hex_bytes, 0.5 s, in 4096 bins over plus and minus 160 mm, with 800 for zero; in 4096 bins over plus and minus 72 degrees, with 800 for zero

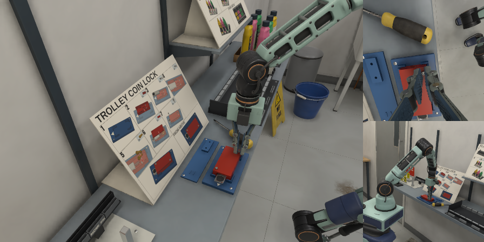R 169 560 578, 0 100 -1, 94 0 -34, 7. Camera 615, -2 61 79, 100 3 0

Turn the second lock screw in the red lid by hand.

7FD7FC7F680A7F9E38FF2
